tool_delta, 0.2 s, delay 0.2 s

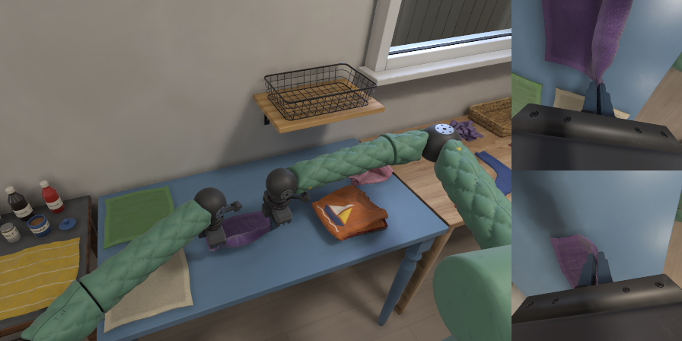R 51 834 734, -7 99 16, 37 17 -91, 6. L -140 832 655, -6 98 16, 37 17 -91, 4. Base. Camera 1714, -1 64 77, 100 1 0

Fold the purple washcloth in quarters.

R503481505494500502501 L502477505494500501498 B500500500
